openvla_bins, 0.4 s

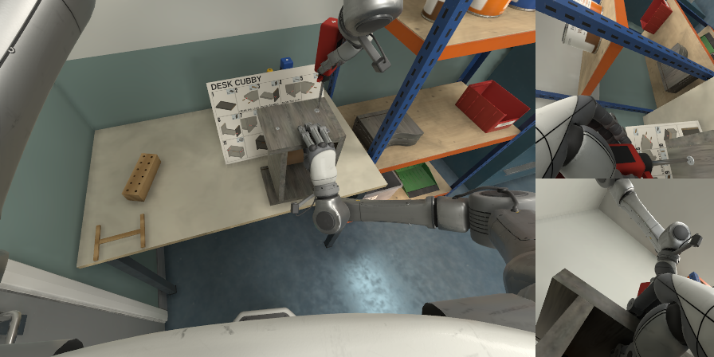R 97 -123 655, -25 -81 54, 0 -55 -83, 11, tips 16 32 134, 25 59 136, 8 59 135, -10 60 131. L 146 -264 577, -41 19 89, -69 57 -44, 35, tips 14 -25 133, 22 -77 136, 6 -76 135, -11 -74 131. Base. Head -5 56. Camera 1573, 0 -56 -83

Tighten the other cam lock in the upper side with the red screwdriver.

128 128 128 128 128 128 0 128 128 128 128 128 128 128 128 128 128 128 128 127 126 130 128 128 128 50 129 128 129 128 128 128 128 128 128 128 128 128 128 128 128 128 128
